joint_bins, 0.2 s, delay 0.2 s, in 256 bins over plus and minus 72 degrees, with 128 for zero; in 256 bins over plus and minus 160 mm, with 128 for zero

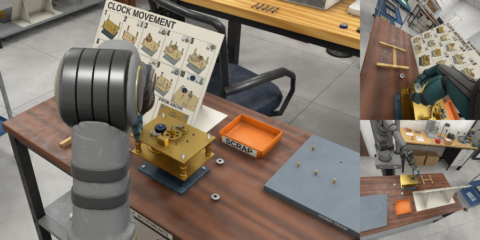R joints -24 9 13 115 5 20 -12, 411 286 117, -1 -2 -100, 73 69 -2, 22, tips 13 22 104, 20 56 105, 5 56 105. Torso joints 530. Base. Camera -143 -296 702, 63 52 -57, 63 -78 -1

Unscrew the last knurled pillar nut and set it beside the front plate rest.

104 134 111 122 111 146 176 68 128 128 128 128 128 128 128 128 128 128 128 128 128
